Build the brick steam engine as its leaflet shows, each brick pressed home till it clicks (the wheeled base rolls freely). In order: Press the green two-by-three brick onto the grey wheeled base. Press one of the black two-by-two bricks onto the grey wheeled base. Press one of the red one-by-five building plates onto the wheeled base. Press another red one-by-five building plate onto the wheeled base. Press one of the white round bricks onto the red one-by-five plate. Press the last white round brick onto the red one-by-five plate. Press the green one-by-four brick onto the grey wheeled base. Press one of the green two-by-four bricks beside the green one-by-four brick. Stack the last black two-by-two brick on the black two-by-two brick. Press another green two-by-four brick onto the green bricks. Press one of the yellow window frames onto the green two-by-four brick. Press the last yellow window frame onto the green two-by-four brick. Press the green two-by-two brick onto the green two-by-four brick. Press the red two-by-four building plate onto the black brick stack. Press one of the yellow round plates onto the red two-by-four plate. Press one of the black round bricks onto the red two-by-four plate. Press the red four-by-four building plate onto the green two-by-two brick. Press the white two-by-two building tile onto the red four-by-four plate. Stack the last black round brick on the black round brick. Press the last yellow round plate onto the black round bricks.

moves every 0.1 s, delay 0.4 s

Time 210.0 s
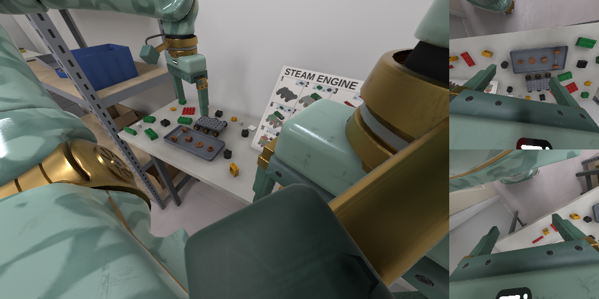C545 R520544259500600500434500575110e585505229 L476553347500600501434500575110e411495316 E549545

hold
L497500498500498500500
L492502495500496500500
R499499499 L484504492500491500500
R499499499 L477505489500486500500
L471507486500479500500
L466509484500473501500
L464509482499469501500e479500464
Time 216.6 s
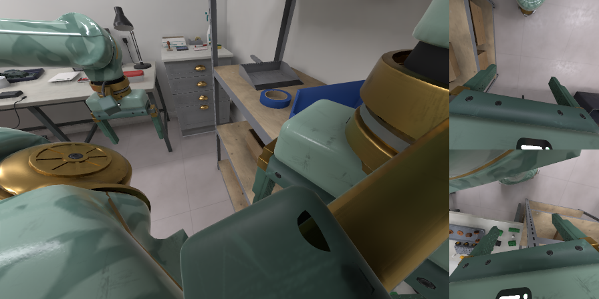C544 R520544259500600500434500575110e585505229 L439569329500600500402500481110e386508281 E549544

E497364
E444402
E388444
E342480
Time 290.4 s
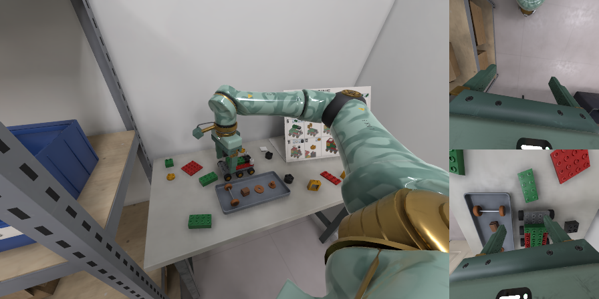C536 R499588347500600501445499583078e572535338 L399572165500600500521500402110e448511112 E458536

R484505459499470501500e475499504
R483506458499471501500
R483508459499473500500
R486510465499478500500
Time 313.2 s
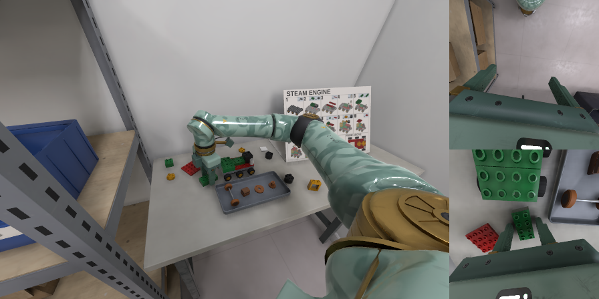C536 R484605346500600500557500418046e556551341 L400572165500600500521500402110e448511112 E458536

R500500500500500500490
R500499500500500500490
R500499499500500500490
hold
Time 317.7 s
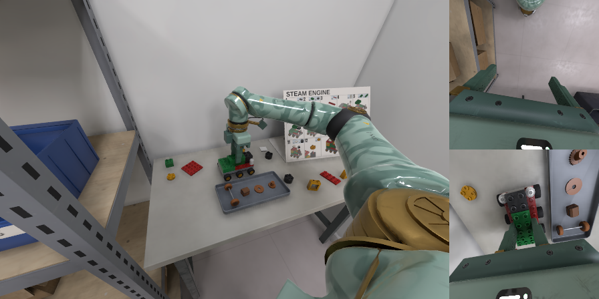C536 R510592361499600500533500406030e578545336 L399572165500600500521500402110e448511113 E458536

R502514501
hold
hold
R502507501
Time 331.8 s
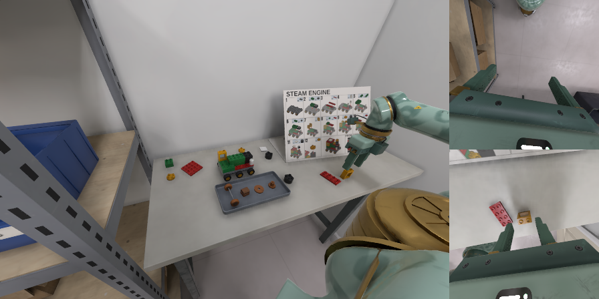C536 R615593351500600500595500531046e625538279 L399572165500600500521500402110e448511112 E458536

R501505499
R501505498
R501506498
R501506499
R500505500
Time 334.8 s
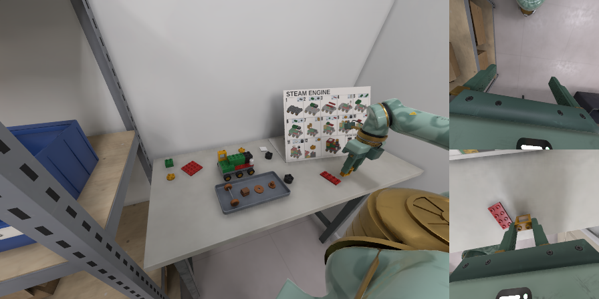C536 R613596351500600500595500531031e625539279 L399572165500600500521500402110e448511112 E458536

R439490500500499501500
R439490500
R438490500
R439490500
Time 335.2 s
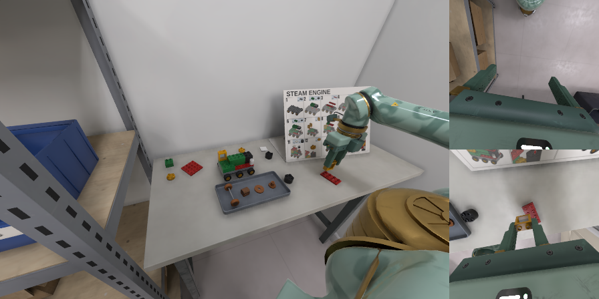C536 R592590350501600500595499530031e624539284 L399572165500600500521500402110e448511112 E458536

R440490500499499500500
R439490500
R439490500
R440490500
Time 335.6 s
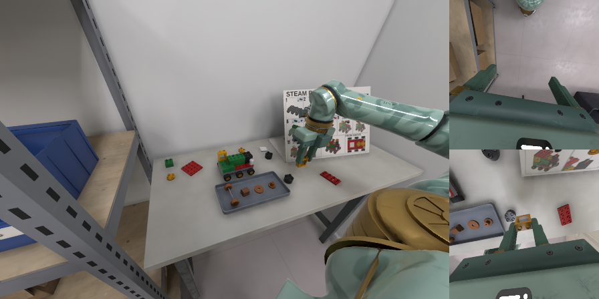C536 R566585351501600500595499531031e618540298 L399572165500600500521500402110e448511112 E458536

R439489500500499501500
R440490500e452500536
R441491500
R443493500
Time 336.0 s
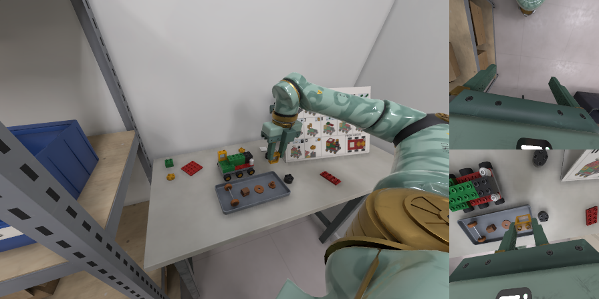C536 R540581350501600499595499532031e605541317 L399572165500600500521500402110e448511112 E458536

R452501500
R465509500
R482513500
R494512501501499501500
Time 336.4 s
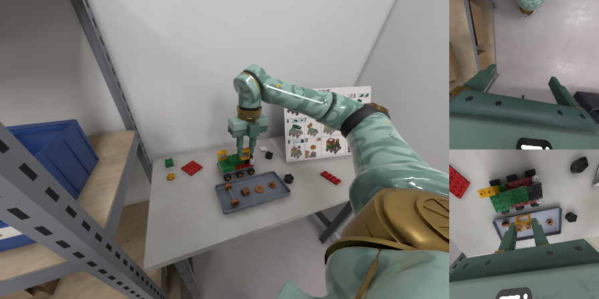C536 R514577350501600499594500533031e584541333 L400572165500600500521500402110e448511112 E458536

R500507500
hold
hold
hold
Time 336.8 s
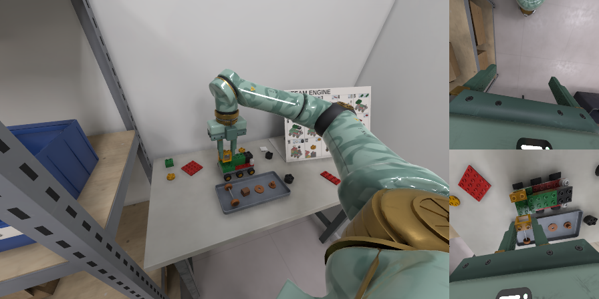C536 R501580350500600499594500533031e570542339 L400572165500600500521500402110e449511112 E458536

hold
hold
R501500500
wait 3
R500504500500501500500
R500509501
R500511501
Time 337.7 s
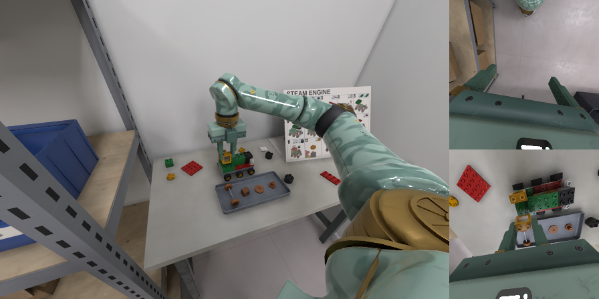C536 R501582350500600500594500534031e571543339 L399572165500600500521500402110e448511112 E458536

R500509500
R501506499
R501504499
R500503498
R500503498
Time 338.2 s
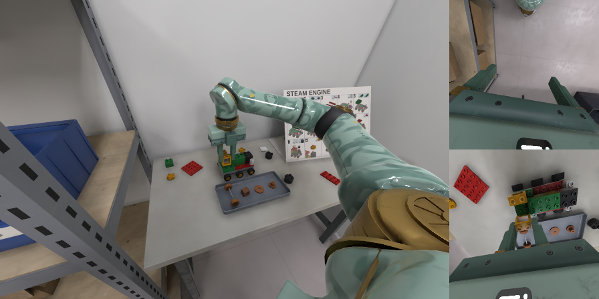C536 R501585351500600500594500533031e571545339 L399572165500600500521500402110e448511112 E458536

R500504499
R501505500
R501505500
R500505500
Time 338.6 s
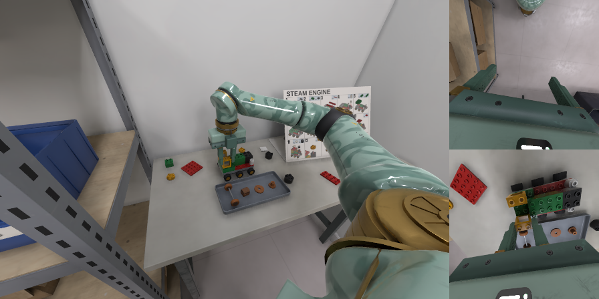C536 R501587350500600500594500533031e571546338 L399572165500600500521500402110e448511112 E458536

hold
hold
R501505500
hold
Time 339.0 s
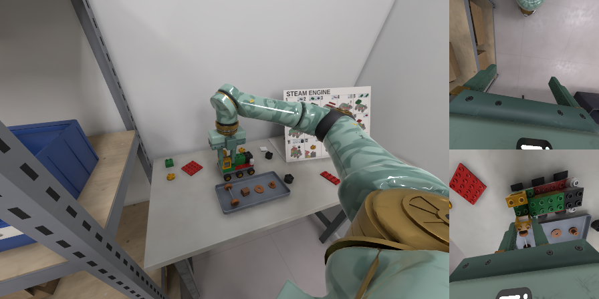C536 R501588351500600500594500533031e572546338 L399572165500600500521500402110e448511112 E458536

hold
hold
hold
R501502500
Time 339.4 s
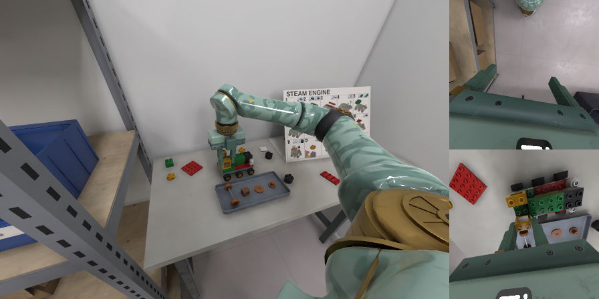C536 R501588351500600500594500533031e571546339 L399572165500600500521500402110e448511112 E458536

R501500500500500500510
hold
hold
hold
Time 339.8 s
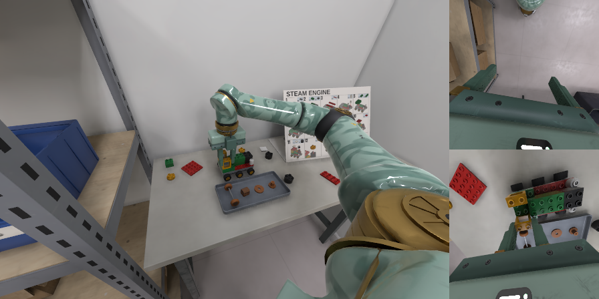C536 R501588351500600500594500533031e571546339 L399572165500600500521500402110e448511112 E458536

R500498500
R500494500
R499489500500499500500
R497483500499495499500
R493479502499489499505
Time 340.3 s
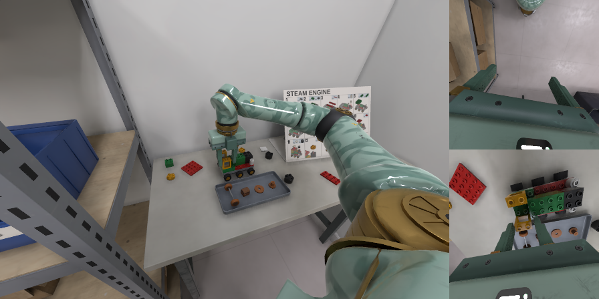C536 R501588350500600500594500533041e572546338 L399572165500600500521500402110e448511112 E458536

R483485505499478499500
R473494507498468499500
R469501508497461498500
R470505509498458498500
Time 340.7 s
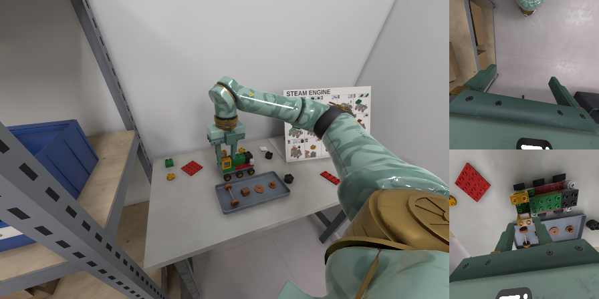C536 R500582351501600500593500538041e570544339 L399572165500600500521500402110e448511112 E458536

R473506509498457498500
R474506508499456498500
R474506508500456497500
R475507508500456497500
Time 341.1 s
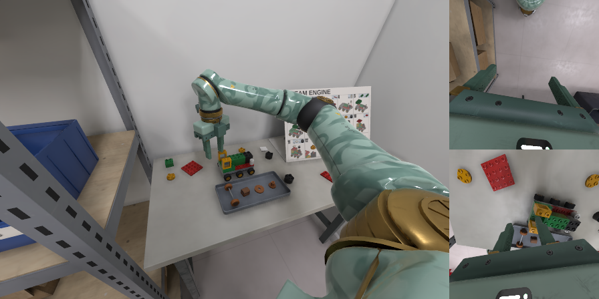C536 R489580354504600497564500577046e559540341 L400572165500600500521500402110e448511112 E458536

R475507509500455497500
R476507509501456497500
R475506509501456498500
R474506509502455498500
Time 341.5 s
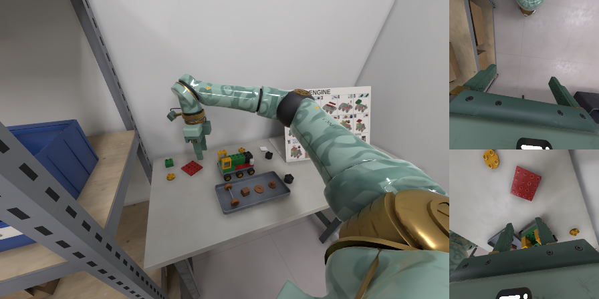C536 R478583357510600500504500600046e545536342 L399572165500600500521500402110e448511112 E458536

R474506509503455498500
R473506509503456498500
R472507509503457499500
R471509509503456500500
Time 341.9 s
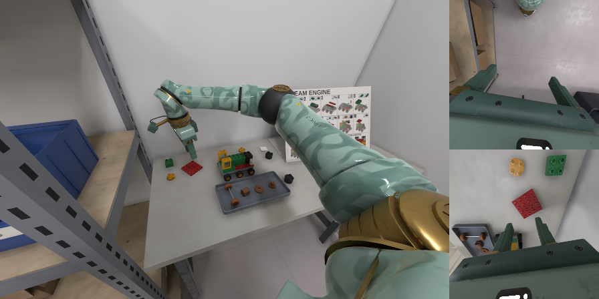C536 R467586361512599508442501581046e532533340 L400572165500600500521500402110e448511112 E458536

R470510509503457500500
R470511509503460501500e484514496
R474513507503467501500e487515496
R480514505502474501500
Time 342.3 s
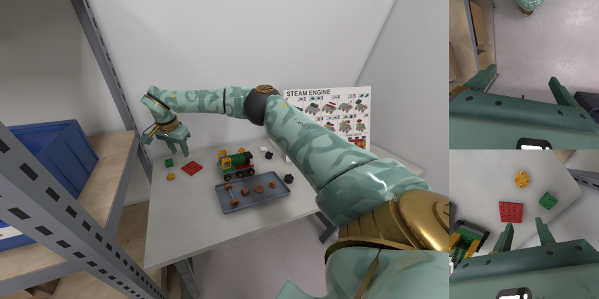C536 R455589365506598518404500529046e523532337 L400572165500600500521500402110e448511112 E458536

R487511503502482501500
R494509502501489501500
R498505500
R500502499500499501500
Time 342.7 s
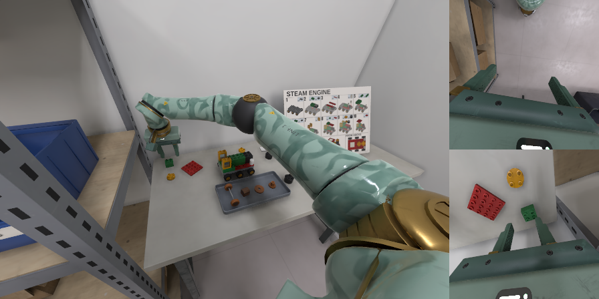C536 R443594368495597522403501476046e516537335 L399572165500600500521500402110e448511112 E458536

hold
hold
hold
R500502500
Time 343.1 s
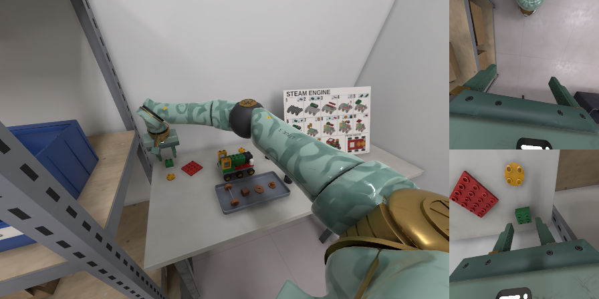C536 R441598369491597522407500462046e514540334 L399572165500600500521500402110e448511112 E458536

R500504500500501500500
R500505500500502500500
R501505500
R501505499500501500500
R500506499
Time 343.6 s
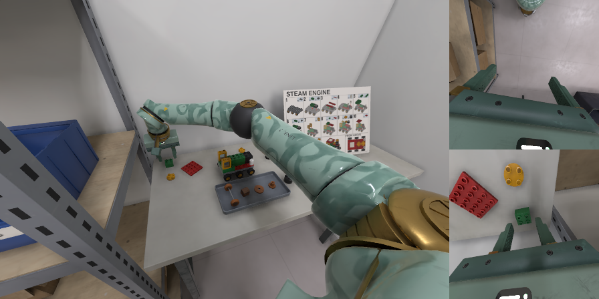C536 R440598369491597522407500462046e514540334 L399572165500600500521500402110e448511112 E458536

R500506500
R500505500500501500500
R501505500
R500505499
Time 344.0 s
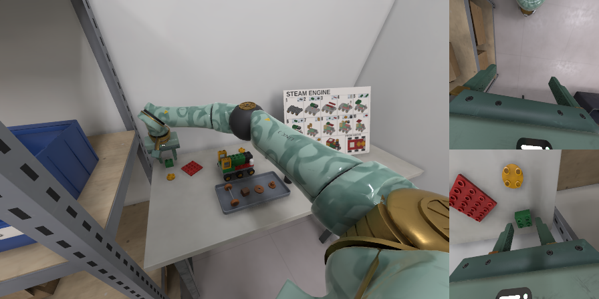C536 R440601369491597523407500464046e514541334 L399572165500600500521500402110e448511112 E458536

R500504500
R500502500
hold
R501500500500500500460
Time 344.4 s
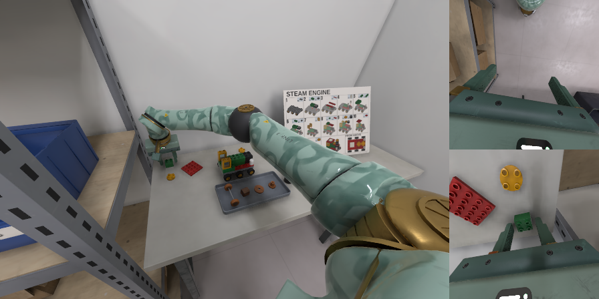C536 R441603369492597523406500465046e514543334 L399572165500600500521500402110e448511112 E458536

R501499500500500500460
R501499500500500500490
R500499499500500500490
R500500499500500500490
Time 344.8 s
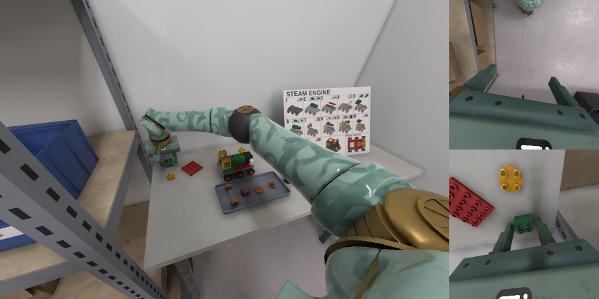C536 R440604369491597523406500465045e513543334 L399572165500600500521500402110e448511112 E458536

hold
hold
hold
hold
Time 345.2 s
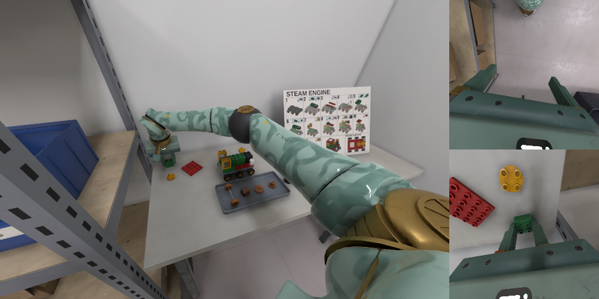C536 R440604369492597523406500465030e514543334 L399572165500600500521500402110e448511112 E458536

R501495500
R501489500
R505481499
R512474498
R527470496
R540469494
R550472493499501500500
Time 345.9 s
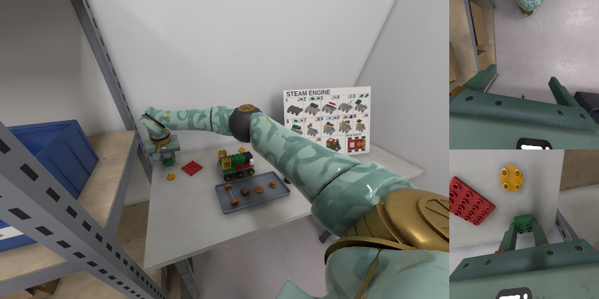C536 R441603369492597523406500465030e514542334 L399572165500600500521500402110e448511112 E458536

R554477492
R556481491499501499500
R558483491
R558485491499501499500
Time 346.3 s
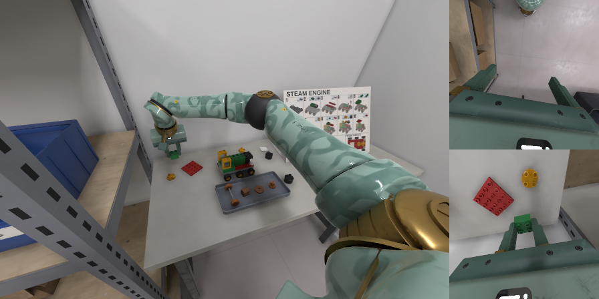C536 R451591368491597523406500465030e527534339 L399572165500600500521500402110e448511112 E458536

R558485491
R557487491499501499500
R555490491
R546498493
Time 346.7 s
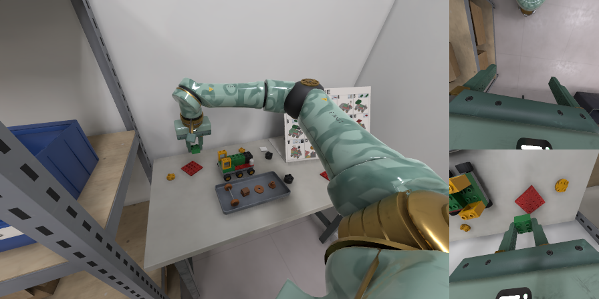C536 R474582364491597524406499466030e551529341 L399572165500600500521500402110e448511112 E458536

R535506495
R519511497
R507511499
hold
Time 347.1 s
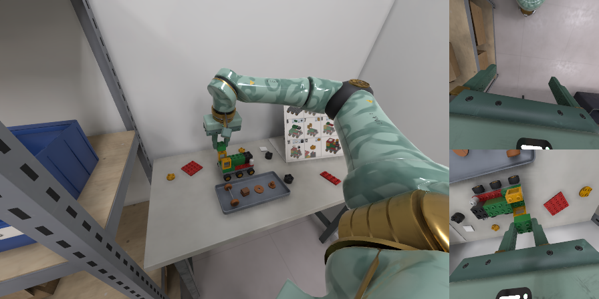C536 R498577361491597523406499467030e574530336 L399572165500600500521500402110e448511112 E458536

R500502500
hold
hold
R499504499500501500500
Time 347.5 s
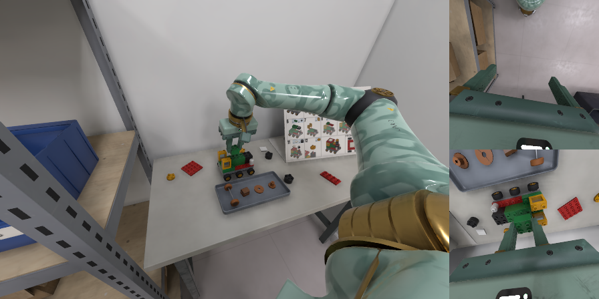C536 R508580359492597523406500467030e583533333 L399572165500600500521500402110e448511112 E458536

R498509498
R498510499
R499509501
R499506502
R499504501
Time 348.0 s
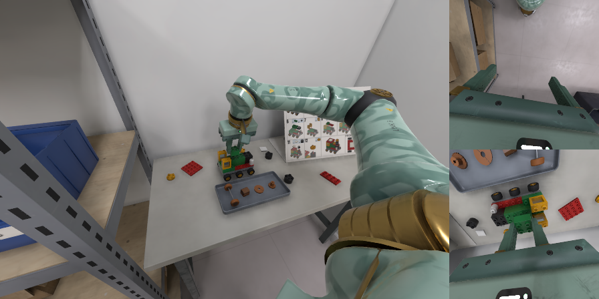C536 R507581359492597523405500468030e583533333 L399572165500600500521500402110e448511112 E458536

R499503501
R499503501
R500505501
R501507501
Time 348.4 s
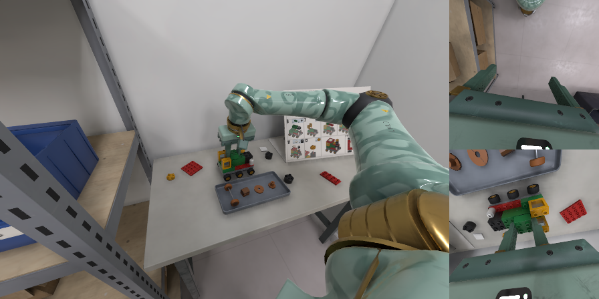C536 R507585360492597523405500468030e582535334 L399572165500600500521500402110e448511112 E458536

R501510501
R501511501
R501512501
hold
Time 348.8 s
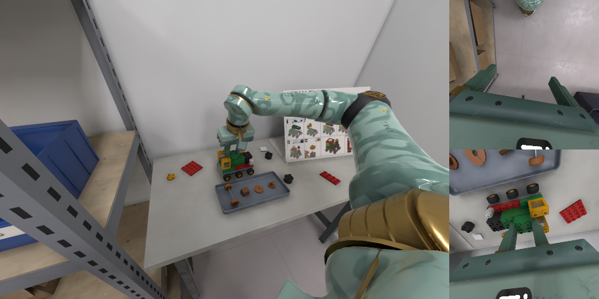C536 R506586360492597523405500468030e582535334 L399572165500600500521500402110e448511112 E458536

hold
hold
R501509501
R502506501
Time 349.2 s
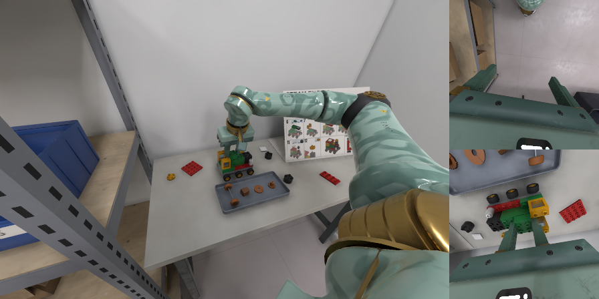C536 R506586361492597524405500468030e582535335 L399573165500600500521500402110e448511113 E458536

R502503501
R501500501
R500497501
R500494500
hold
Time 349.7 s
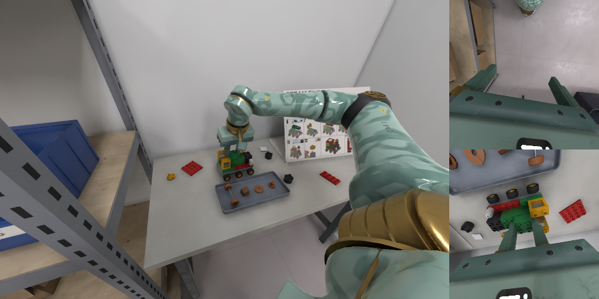C536 R506586360492597524405500468030e582535334 L399572165500600500521500402110e448511112 E458536

hold
hold
R501500498
R502500497
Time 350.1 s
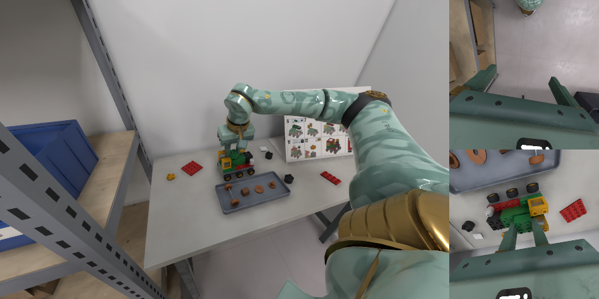C536 R506585360492597523405500468030e582534334 L399572165500600500521500402110e448511112 E458536

R501501498
R500502500
R499503501
R499503502
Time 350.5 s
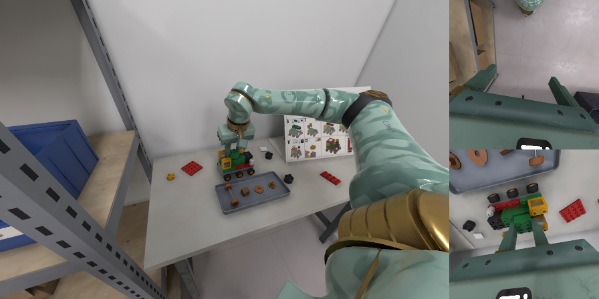C536 R507584360492597523405500468030e582534334 L399572165500600500521500402110e448511112 E458536

R499503502
R499503502
R500505500
R501506500
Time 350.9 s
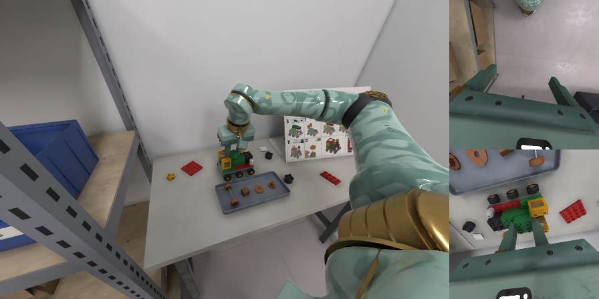C536 R506586360492597523405500468030e582535334 L399572165500600500521500402110e448511112 E458536

R501508500
R501509500
R501508500
hold
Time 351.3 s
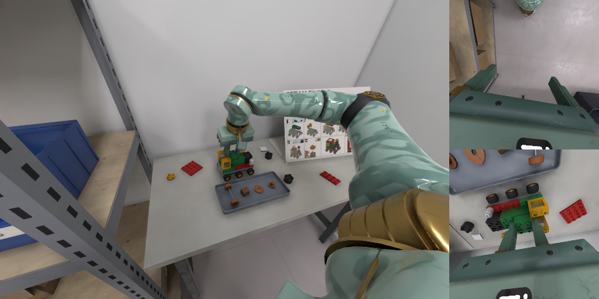C536 R506586360492597523405500468030e581535334 L399572165500600500521500402110e448511112 E458536

hold
R501504500
R501500500499500500510
hold
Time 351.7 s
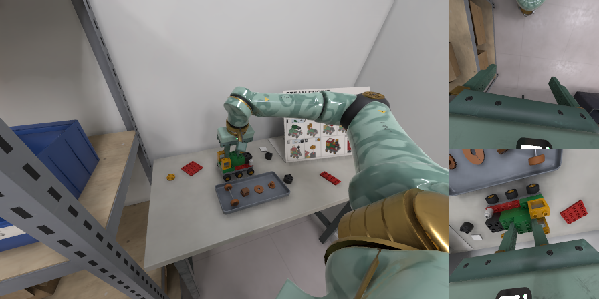C536 R506587361492597524405500468030e582535335 L399572165500600500521500402110e448511112 E458536

hold
hold
R500498499
R500495500
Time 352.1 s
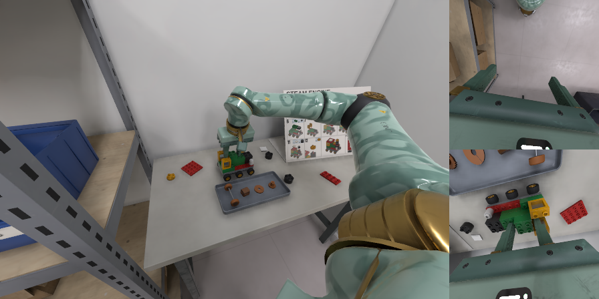C536 R506587360492597523405500468040e582535334 L399572165500600500521500402110e448511112 E458536

R501490500500501500500
R506483499500504500500
R512479499500509500506
R526485498499518499500
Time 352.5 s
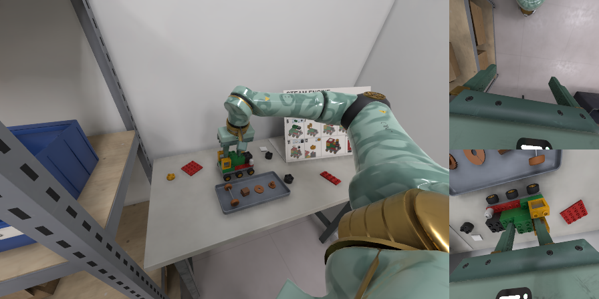C536 R506587360492597523405500468040e582535334 L399572165500600500521500402110e448511112 E458536

R539494496498526499500
R545502495497531500500
R546506495497534500500
R543507495497536500500
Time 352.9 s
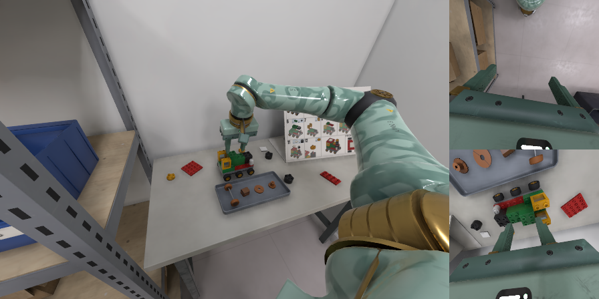C536 R510580360494597523403500477046e583534333 L399572165500600500521500402110e448511112 E458536

R542507495497537500500
R541508495497537500500
R540508494498538501500
R539507494498539501500
